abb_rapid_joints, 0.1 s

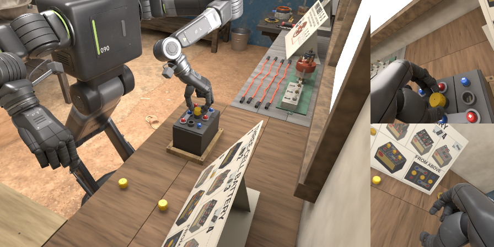R joints 128 106 -115 135 -108 73 -148, 324 -394 237, 0 0 -100, 100 0 0, 20, tips 15 22 124, 15 72 126, 6 44 74, -10 41 66, -21 39 59. L joints 99 19 -109 124 61 -99 135, 377 66 156, 0 0 -100, -88 -48 0, 23, tips 15 -26 124, 23 -63 126, 6 -64 126, -10 -41 66, -21 -39 60. Torso joints 344. Base. Camera 780 -587 671, -46 65 -61, 81 58 2
T_ROB_R: MoveAbsJ [128.4,106.1,-114.9,135.3,-107.9,73.4,-147.9], vmax, fine, tool0;
T_ROB_R: g_MoveTo 20.3;
T_ROB_R: Set_thumb [14.9,22.3,124.1];
T_ROB_R: Set_index [15.2,71.6,125.6];
T_ROB_R: Set_middle [6.1,43.6,74.0];
T_ROB_R: Set_ring [-9.8,40.5,66.0];
T_ROB_R: Set_little [-21.5,39.1,59.3];
T_ROB_L: MoveAbsJ [98.6,19.5,-108.6,123.8,60.6,-98.6,134.5], vmax, fine, tool0;
T_ROB_L: g_MoveTo 22.8;
T_ROB_L: Set_thumb [15.3,-25.8,124.5];
T_ROB_L: Set_index [23.4,-63.2,125.9];
T_ROB_L: Set_middle [6.3,-64.1,125.7];
T_ROB_L: Set_ring [-9.8,-40.7,65.8];
T_ROB_L: Set_little [-21.4,-39.2,59.8];
Set_torso [343.8];
Set_base [0.0,0.0,0.0];

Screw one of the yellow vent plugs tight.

T_ROB_R: g_MoveTo 20.1;
T_ROB_R: Set_thumb [15.0,22.3,124.1];
T_ROB_R: Set_index [15.2,70.8,125.5];
T_ROB_R: Set_middle [6.3,43.5,74.1];
T_ROB_R: Set_ring [-9.9,40.5,66.1];
T_ROB_R: Set_little [-21.3,39.0,58.8];
T_ROB_L: g_MoveTo 18.8;
T_ROB_L: Set_thumb [15.3,-29.9,123.5];
T_ROB_L: Set_index [23.4,-61.7,124.9];
T_ROB_L: Set_middle [6.3,-61.0,124.7];
T_ROB_L: Set_ring [-9.8,-40.8,65.4];
T_ROB_L: Set_little [-21.3,-38.6,59.5];
Set_base [0.2,0.0,0.0];
